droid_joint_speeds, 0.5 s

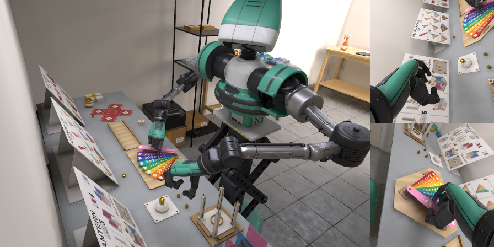R joints -1 53 -22 126 54 -53 -21, 364 -147 37, 8 2 -100, 53 84 6, 10, tips 18 28 107, 18 64 108, 7 43 69, -10 41 61, -22 40 55. L joints 68 79 -67 109 98 -43 -42, 513 279 202, 30 4 -95, -49 86 -12, 19, tips 16 -23 106, 17 -71 108, 7 -43 74, -10 -40 66, -22 -39 59. Torso joints 282. Base. Camera 800 743 747, -47 -73 -49, -86 51 6

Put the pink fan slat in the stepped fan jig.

[0.02, -0.04, -0.04, -0.05, -0.03, 0.01, -0.02, 0.93, 0.000, 0.000, 0.000, 0.000, 0.000, 0.000, 0.000, 0.000, 0.000, 0.000, 0.000, 0.000, 0.000, 0.000, 0.000, 0.00, 0.00, 0.00, 0.00, 0.00, 0.00, 0.00, 0.79, 0.000, 0.000, 0.000, 0.000, 0.000, 0.000, 0.000, 0.000, 0.000, 0.000, 0.000, 0.000, 0.000, 0.000, 0.000, 0.000, 0.000, 0.000, 0.000]
